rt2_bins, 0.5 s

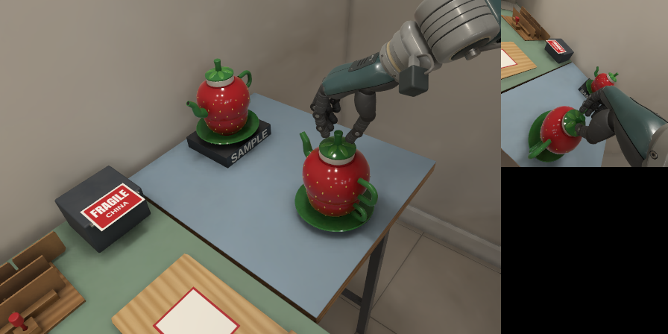R 467 -45 177, 10 2 -99, 90 42 10, 23, tips 15 28 124, 21 66 126, 4 66 125, -13 66 122, -27 67 110. Base. Camera 135 337 556, 63 -40 -66, -60 -80 -9

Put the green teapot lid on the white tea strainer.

0 116 92 181 128 128 128 94 128 116 128 128 139 128 128 140 128 128 140 128 128 141 128 128 128 128
